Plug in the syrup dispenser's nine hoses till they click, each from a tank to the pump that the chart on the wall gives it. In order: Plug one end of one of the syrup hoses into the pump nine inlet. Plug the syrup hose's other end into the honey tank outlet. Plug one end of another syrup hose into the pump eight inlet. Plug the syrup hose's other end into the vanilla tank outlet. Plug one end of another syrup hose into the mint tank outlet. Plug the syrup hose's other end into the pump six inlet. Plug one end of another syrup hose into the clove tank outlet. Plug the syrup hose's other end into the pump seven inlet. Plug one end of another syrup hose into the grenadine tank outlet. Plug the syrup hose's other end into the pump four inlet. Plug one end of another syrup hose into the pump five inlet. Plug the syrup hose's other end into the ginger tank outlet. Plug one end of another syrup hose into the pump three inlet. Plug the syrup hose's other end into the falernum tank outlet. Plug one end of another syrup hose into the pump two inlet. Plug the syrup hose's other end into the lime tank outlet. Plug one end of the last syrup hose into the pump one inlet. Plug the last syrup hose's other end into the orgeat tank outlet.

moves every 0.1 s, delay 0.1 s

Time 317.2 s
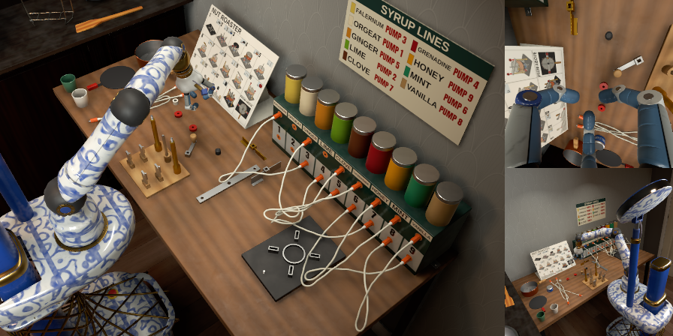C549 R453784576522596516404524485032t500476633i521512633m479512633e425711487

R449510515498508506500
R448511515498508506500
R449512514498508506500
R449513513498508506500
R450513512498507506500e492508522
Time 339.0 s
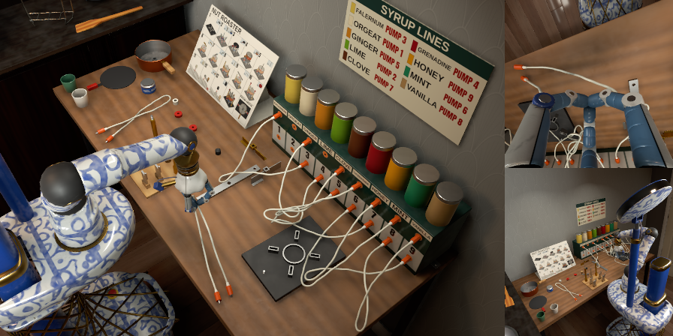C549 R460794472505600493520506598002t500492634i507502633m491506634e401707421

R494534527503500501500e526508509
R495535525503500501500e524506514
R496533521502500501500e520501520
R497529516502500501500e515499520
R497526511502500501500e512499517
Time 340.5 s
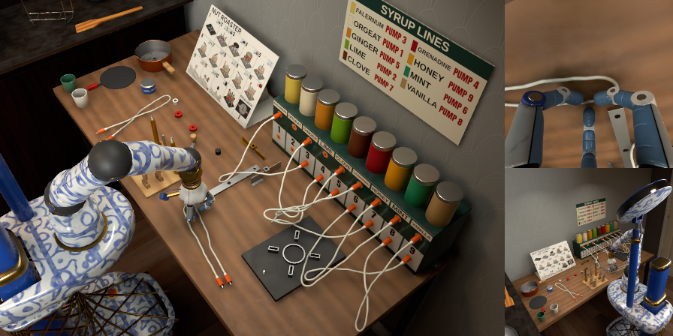C549 R456827489500600500520500598020t500482633i515509632m485509632e422709439

hold
hold
R501490498t500501500
R501480495
R502477490500499500500
R505477486499498500500
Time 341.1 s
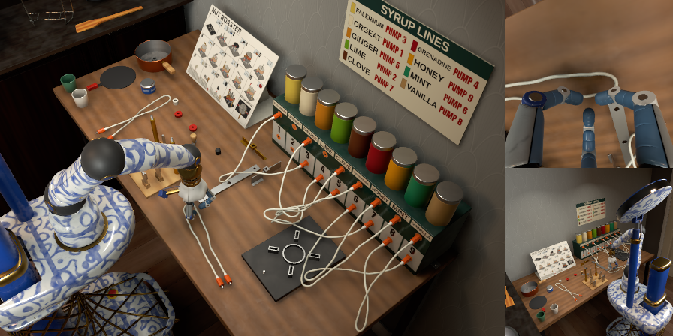C549 R456821487501600500520500598020t500482633i516509632m484509632e418707439

R509481478494493498500
R512485469490488496500
R515490461487484495500e488494499
R516494456485483495500e492496499
R516498454485484496500e495497500
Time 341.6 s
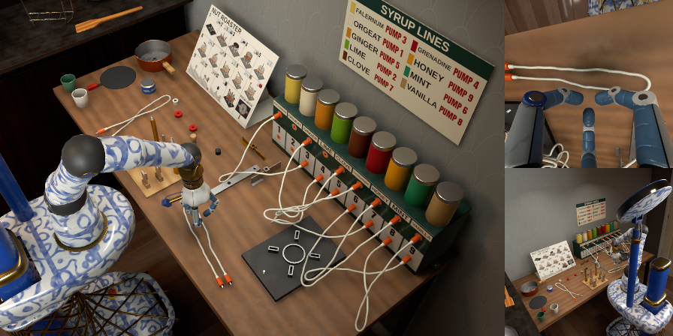C549 R463813471508599485500515599020t500482633i516509632m484509632e409703437

R516500454485484497500e497499500
R516502453484484497500e499501498
R515504453484485498500
R512507455484486499500
R510510459483486499500
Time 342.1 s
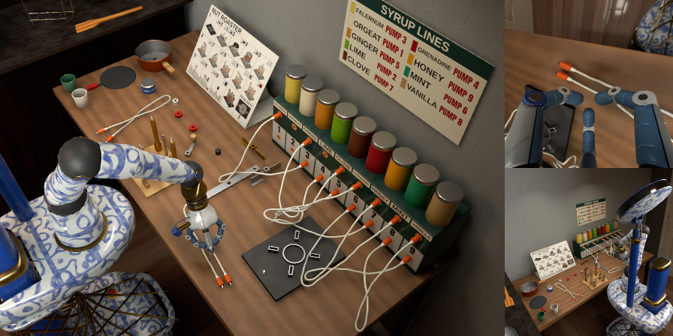C549 R472813444520591463474542587020t500482633i516509632m484509632e408703435

R507511470485488499500
R505511482489492500500
R502507491494496500500
hold
hold
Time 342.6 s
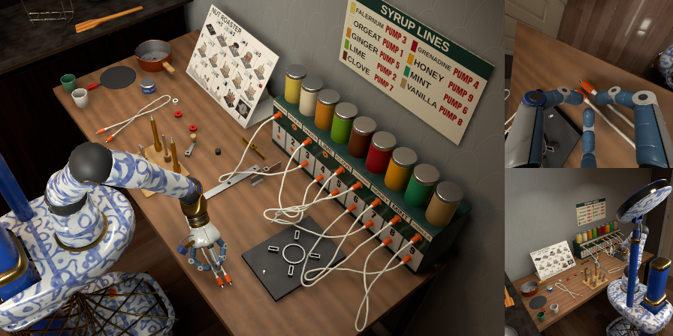C549 R475818432527582450461557572020t500482633i516509632m484509632e413706434

hold
R502507497500494500500e502505492
R504514494500490500500
R504517494500490500500
R503517496500492500500
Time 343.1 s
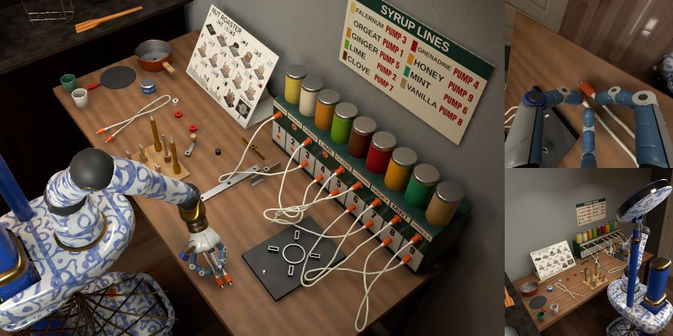C549 R476822430532582452454557568020t500482633i516509632m484509632e414707431

R501515497
R501513498
R500508499
R500506498500500500500i496498500m502500502
Rt500501500i496498500
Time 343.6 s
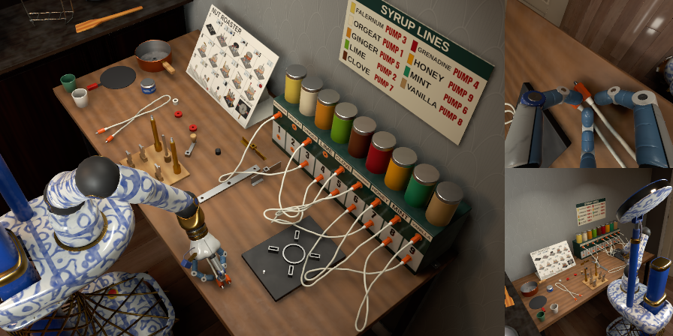C549 R477827430535582455451557566019t500481633i515508632m485506630e417711428

Rt500501500i496498500m503501502
Rt500501500i496498500m504501501
Rt500501500i496498500m504501501
Rt500500501i496498500m504501501
Ri500501500m504501501
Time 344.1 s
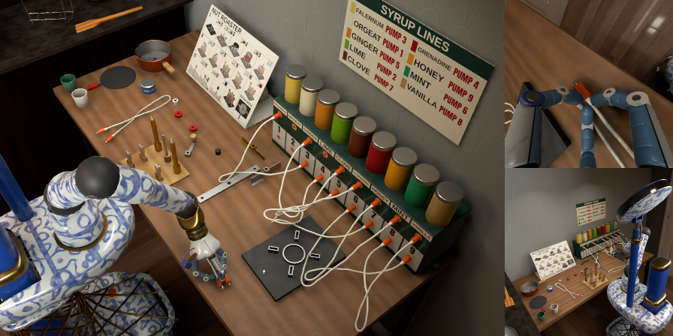C549 R477827430535582455451557566012t500481632i510505633m489504631e416711428

Rt500500501m504501502
hold
Rm504501501
Rt500501500m501502500
Rt500503499i497499498m504501498
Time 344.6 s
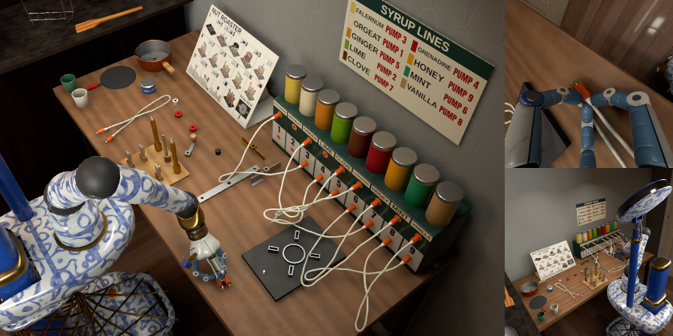C549 R477827430535582455451557566011t500481632i511506632m491502632e417711428

Rt500504499i495498497m505500497
hold
R500502497
R500499497
R500495498
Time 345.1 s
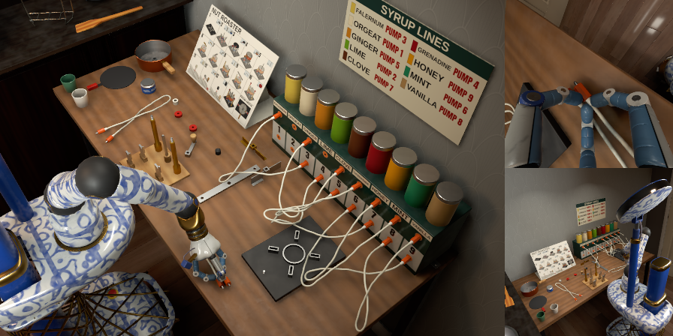C549 R477827430535582455451557566010t500482631i510506632m490503632e416711428

R500492499
R500490500t500502499m506499497
R501490500i495497497
R501493500
R500497500t500501500
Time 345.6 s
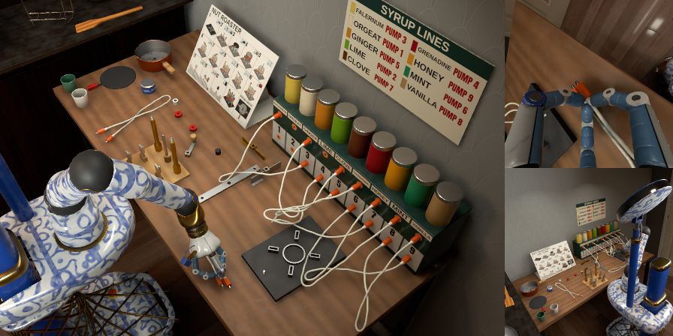C549 R477823429535582454451557566008t500485630i510505632m491502632e413708430

hold
Rm506499497
hold
R500494502t500505498i490495493m511497493
R501484507500498500500t500507496i487493490m514495490e489491506
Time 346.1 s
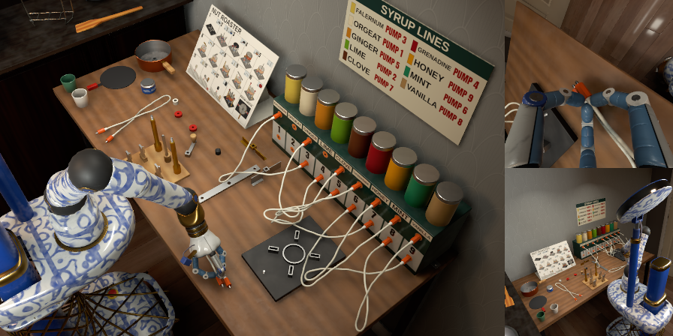C549 R477822429534582454451557566008t500485631i510505632m491502633e413707430

R502473512500497500500t500507496i486493490m514494489e482486511
R503465514500496500500t500505498i485494490m515495489
R504461517500496500500t500505498i484494489m516495488
R504461519500496500500t500506498i483494488m517495487
R506463523500493500500t500506497i483493487m518494486
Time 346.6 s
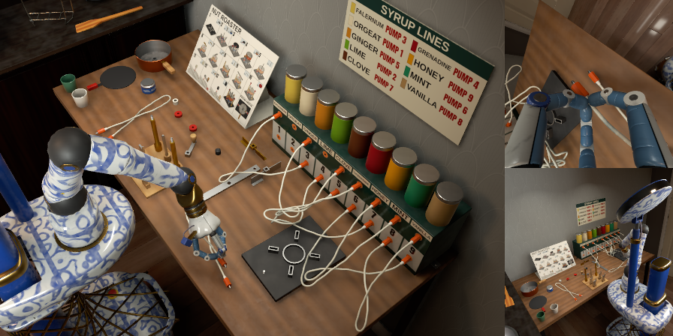C549 R478805437538582456447558562003t500490628i509502632m491500633e402699439

R508467528500488500500t500507497i482493486m519494485e478488518
R508472532501484501500t500507496i481492485m520493484e480491515
R509476534501482500500t500508496i480492484m521493483e484493513
R510479536500481500500t500508495i480491483m522492482e488495511
R511480537500481500500t500509495i479491482m523492481e491497507
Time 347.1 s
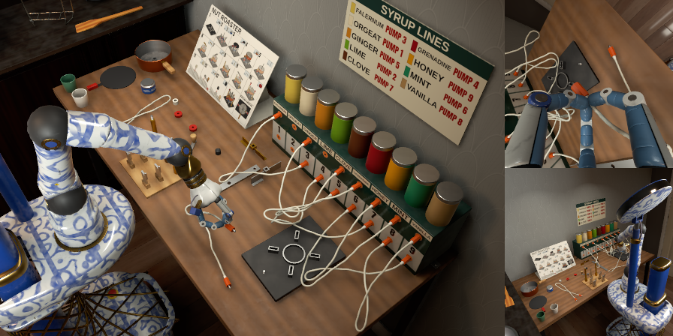C549 R483789454548582468432558546002t500491629i509502633m491500634e391692449

R511480536501481500500t500509494i478490481m523491480e493498501
R510481536501480500500t500510494e497500494
R511484538500480500500m524491479
R511488539500479500500
R510494540501476500500i478490480
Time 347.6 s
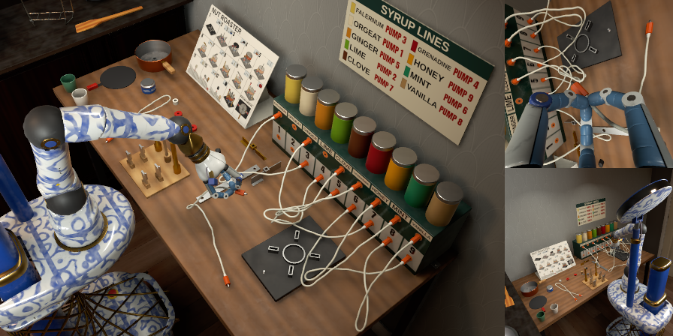C549 R489779476556582487420557517001t500491630i509502634m491500634e389692449

R509500541501475500500t500510493
R509505542501474500500
R509506542501474500500
R509507541501475500500
R509508542501477500500
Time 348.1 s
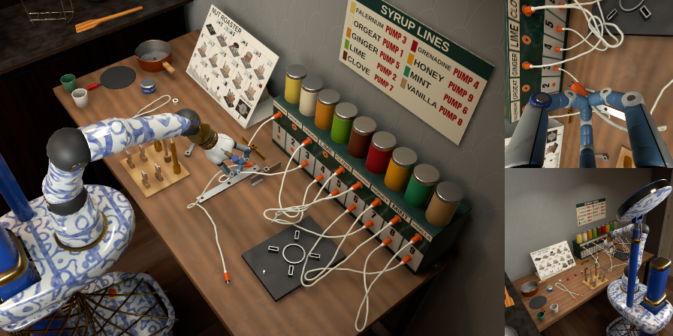C549 R493779500555582515421557478001t500491630i509502634m491500635e402699438

R509509537500481499500
R510511527500486499500
R513518522499491499500
R520526521498495498500
R526531522497497497500
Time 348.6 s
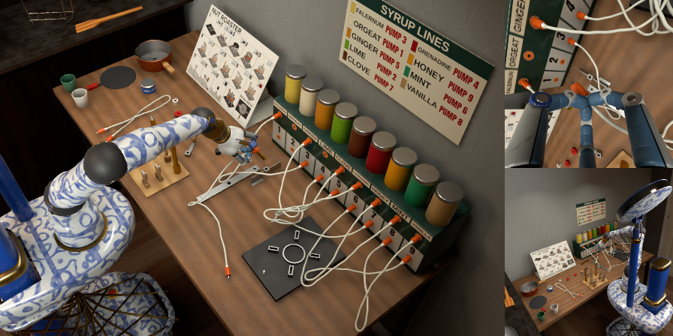C549 R500787517550582528430557456001t500491630i509502634m491500634e420709437

R529532520497497497500
R531532519498497497500
R531531520498498497500
R529531521497498496500e528529524
R526530521496498496500
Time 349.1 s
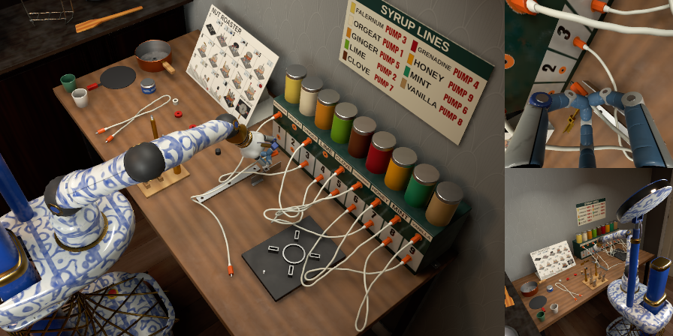C549 R516804529551581527436557449001t500491630i508502634m491500634e438722449

R519527519497498497500
R510522518497498497500
R504513512498499497500
R501505504
R500501500
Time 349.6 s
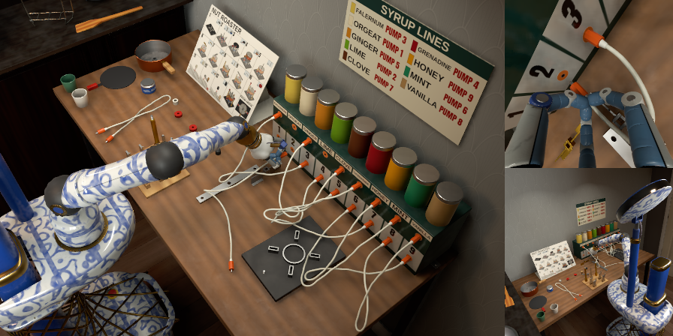C549 R523816538554581525440557444001t500491630i508501634m491500634e446733461

hold
hold
R503499501499498501500
R505498502498495502500t500511493
R506499503498495503500
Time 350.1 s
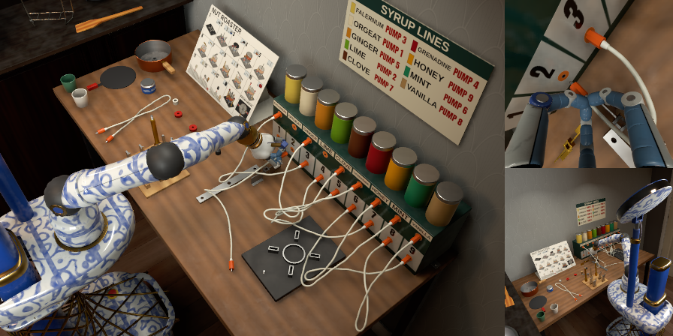C549 R524815538553581525441556442001t500491630i508501634m491500634e447734461

R505498502498495503500i478490480
R503499501i477490479m525491478
hold
hold
R500500500
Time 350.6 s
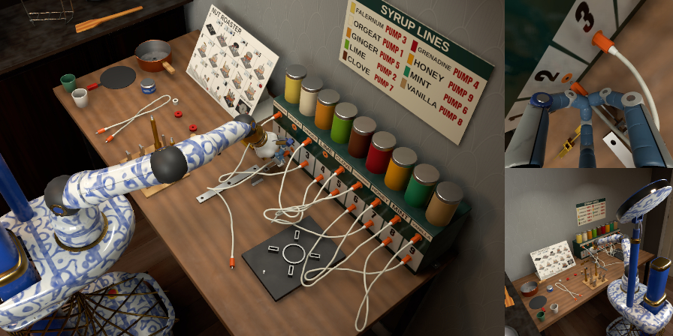C549 R526815539549583526443553438001t500492630i508502634m491500635e448737461

hold
hold
hold
hold
R503499502
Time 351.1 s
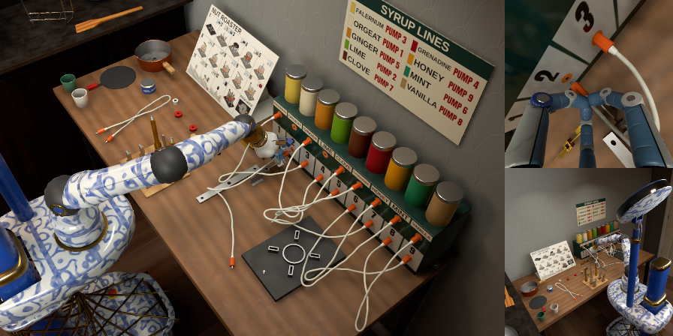C549 R526815539549583526443553438001t500492630i508502634m491500635e448737461

R505499505
R506500506
R506500505
hold
hold
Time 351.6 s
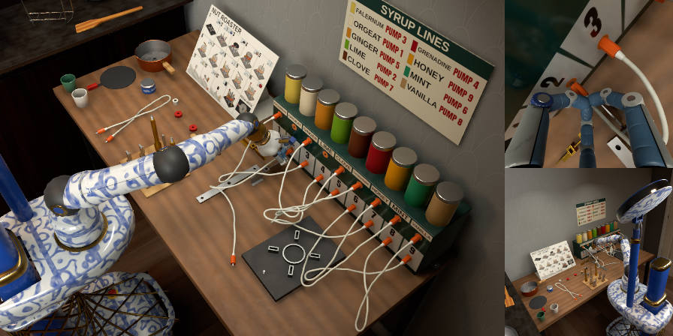C549 R528815541549583526442553438001t500493630i508503634m491501635e449740463

hold
hold
hold
Rm525489477
hold
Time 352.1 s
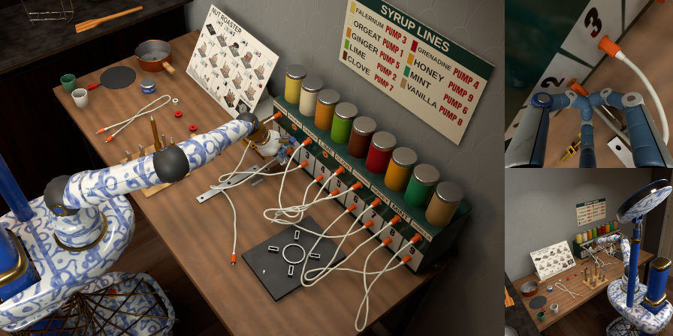C549 R528815541549583526443553438001t500493630i508503635m491501635e449740463

hold
hold
hold
hold
hold
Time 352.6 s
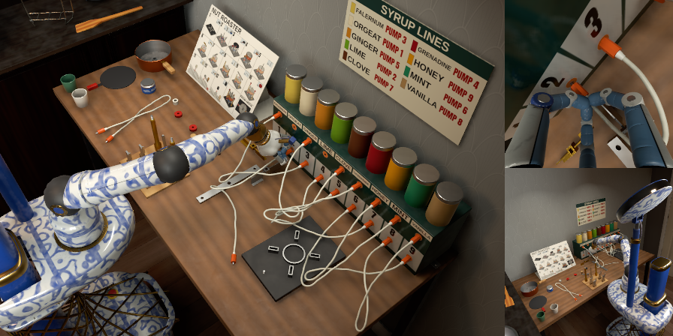C549 R528815541549583526443553438001t500493630i508503635m491501635e449739463

R504500504
R506499506
R507499507
R508500507500499500500
R509501508
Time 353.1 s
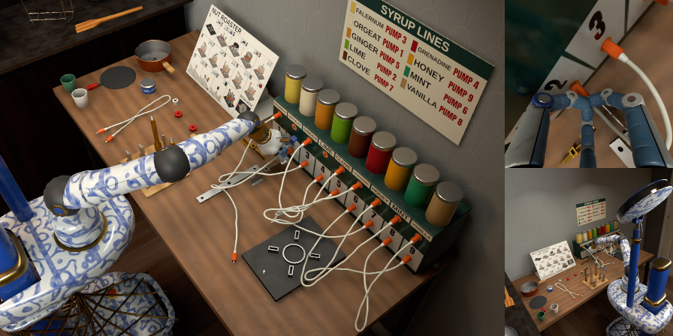C549 R529815542549584526442553438000t500494630i508504635m491502635e450740464

R508501507m526488477
hold
R505501505
R501501501t500508493i477486478
R496501498
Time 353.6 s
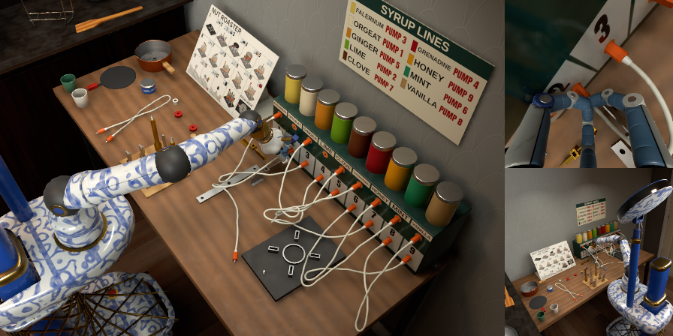C549 R530815542548584526443553437000t500494630i508505635m491503635e450742465

R496501498
hold
R499500500
Rt500511492
hold
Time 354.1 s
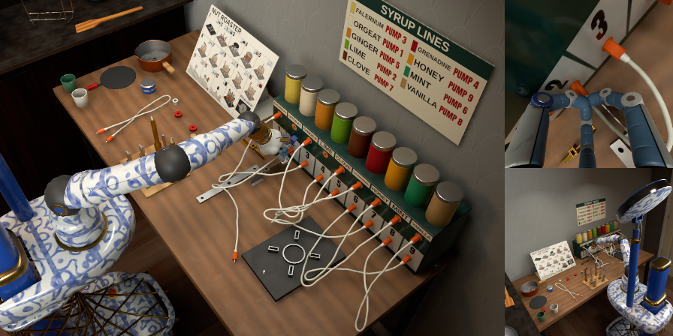C549 R529815542549583526443553437001t500492630i508502635m491500635e450740464

Ri477489478m525489477
R499500499t500507494i482492483m519492482
R498500499t500498499i495500493m506500492
Rt500491502i506506497m494507497
Rt500491502i508508498m492508497
Ri508508500m492510500
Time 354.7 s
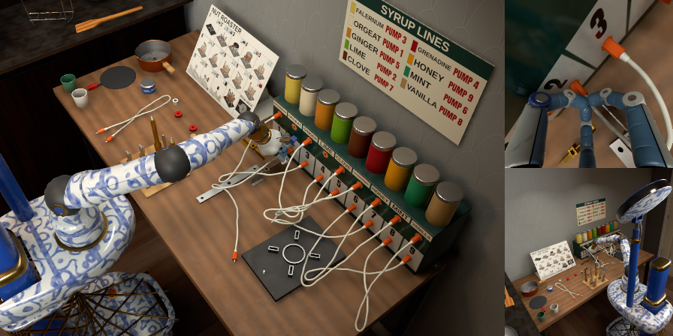C549 R529815542548583526443553437004t500489630i509503632m490501632e450740464

Rt500497501i505504501m496505501
Ri501501501m499502501
hold
hold
R499500499
hold
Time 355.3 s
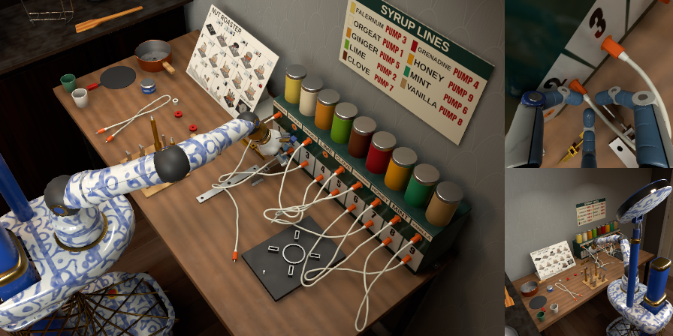C549 R528815541548583526443553437021t500482632i516510633m484509633e450740464

R498498498
R495492498
R493486496
R493484491
R494486485500502501500
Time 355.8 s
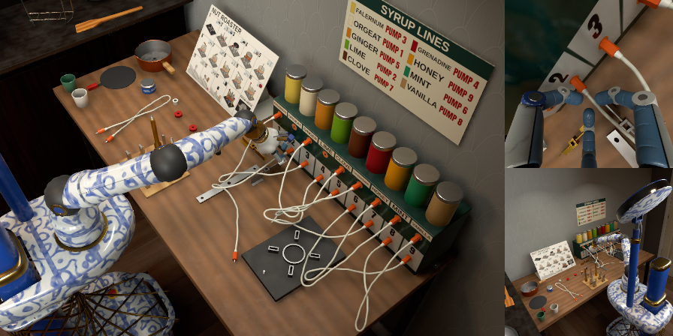C549 R526811540549583526443553437021t500482633i516509633m484509633e448737462

R494491477501510505500
R494494470502520509500
R491496465502526511500
R487496462501529511500
R482497460501530510500
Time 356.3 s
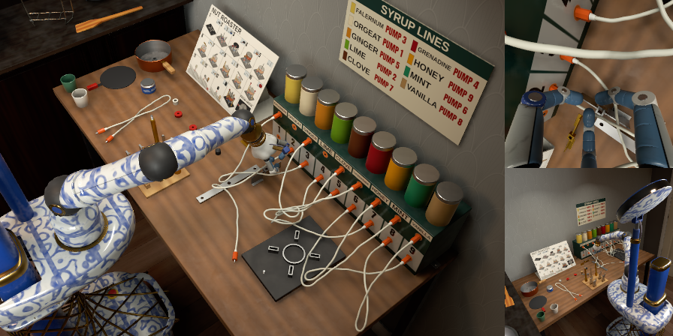C549 R522807524544589514420546461021t500482633i516509633m484509633e444729456

R477498458500531508500e486482491
R474498456499531507500
R471499456499531506500
R469500456498531504500
R468501455497531503500
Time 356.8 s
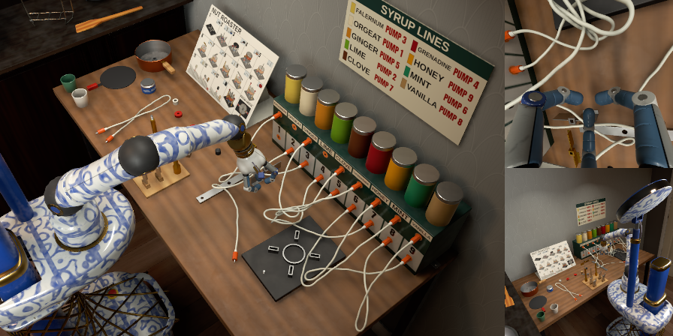C549 R508807500534594492407535513021t500482633i516509633m484509633e435718451

R470502455496532502500
R473504456496532501500
R476506456495532499500e489491500
R480507457494531497500e494495501
R486508460493531495500e499498503
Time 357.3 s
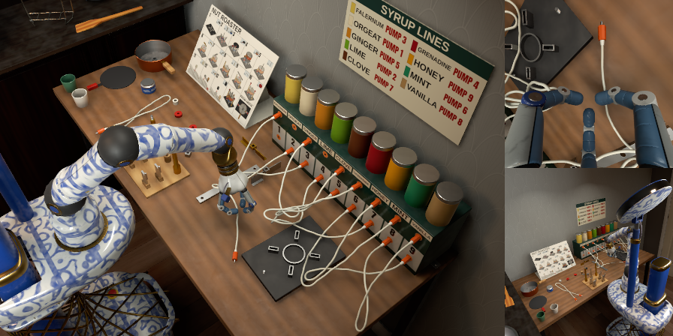C549 R492809474523592469430538561021t500482633i516509633m484509633e425709450

R491509463493530494500
R496511467492529493500
R500512472492528492500
R503511479493523492500
R504510485494516494500
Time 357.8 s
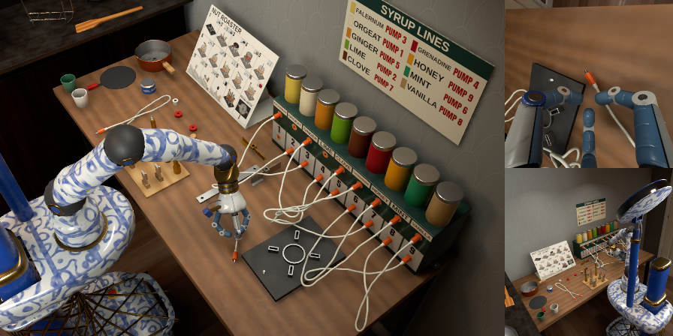C549 R489814456511585448477553581021t500482633i516509633m484509633e428711453

R502506493496508497500
hold
hold
R500499499500500500500
hold
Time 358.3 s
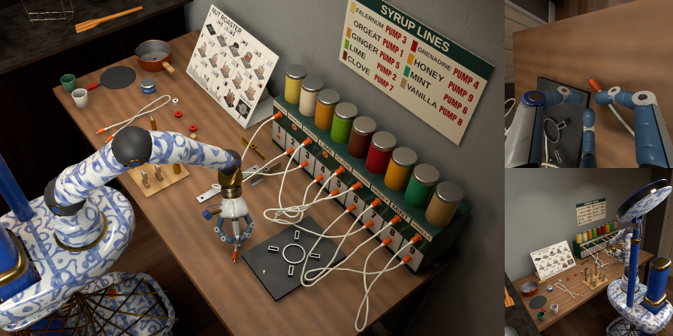C549 R490816453508582443488557581021t500482633i516509633m484509633e431714455

R500504499500501500500
R498512498500504500500
R497517497500506500500
R497518497500506500500
R498518498500504500500
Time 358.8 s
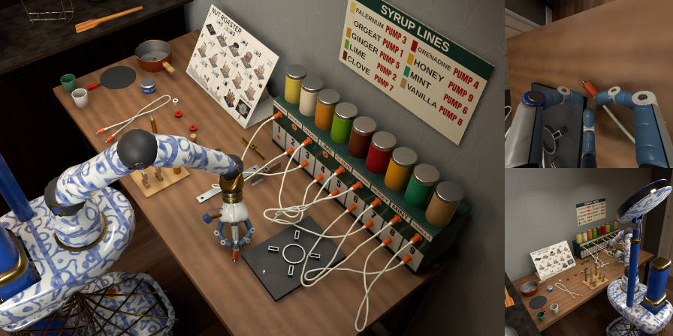C549 R489822452505582443493557582021t500482633i516509633m484509633e434716455

R499516498
R499512499e505507497
hold
R500504499i498499500m502500500
Ri496498500m505499500
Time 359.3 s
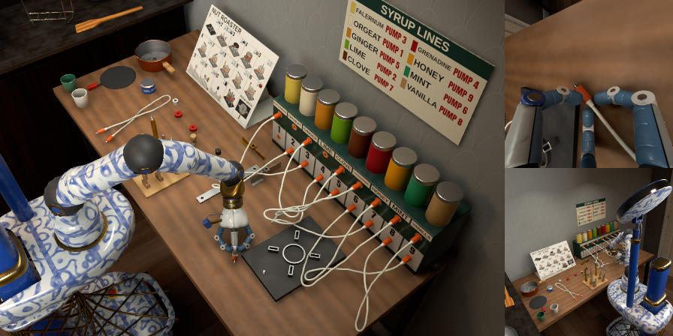C549 R489827451503582443495557582020t500481632i515508632m484508632e437720454

hold
Ri495498500m504499500
Rt500500501i496498500m504499500
Ri496498500m504498500
Ri499500500m500501500
